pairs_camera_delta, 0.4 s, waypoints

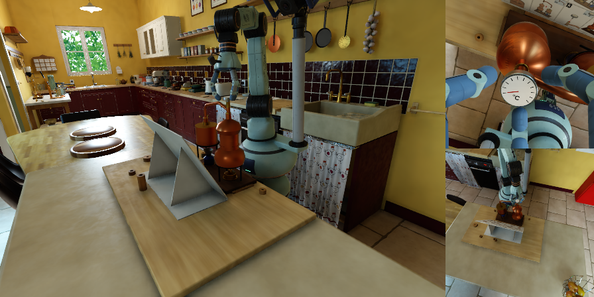R 19 -187 856, 1 98 21, -40 -19 90, 50, tips 0 -33 146, 28 16 146, -29 17 147. Base. Camera 477, -4 -94 -34

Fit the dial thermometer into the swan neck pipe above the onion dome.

position x=-1 y=-51 z=-17 rotation rx=+0.1 ry=-0.3 rz=+0.8 grip=+39 thumb thumb_x=+0 thumb_y=-19 thumb_z=+0 index index_x=+17 index_y=+10 index_z=+0 middle middle_x=-16 middle_y=+10 middle_z=+0 | base forward=+0 left=+0 turn_left=+0.0
